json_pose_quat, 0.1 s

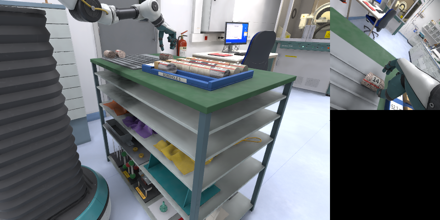R 696 -204 972, 8 -2 -100, 98 -20 8, 51, tips 15 14 125, 24 79 126, 6 80 125, -10 40 66, -22 39 60. Base. Camera -107 -901 1060, 68 60 -41, 67 -75 1
{"arm": {"position": [0.696, -0.204, 0.972], "rotation": [0.032, 0.774, 0.632, 0.026], "gripper": 0.051, "thumb": [0.015, 0.014, 0.125], "index": [0.024, 0.079, 0.126], "middle": [0.006, 0.080, 0.125], "ring": [-0.010, 0.040, 0.066], "little": [-0.022, 0.039, 0.060]}, "base": [0.000, 0.000, 0.000]}

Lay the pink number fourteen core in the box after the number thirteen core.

{"arm": {"position": [0.700, -0.200, 0.971], "rotation": [0.033, 0.774, 0.631, 0.027], "index": [0.024, 0.080, 0.125]}}
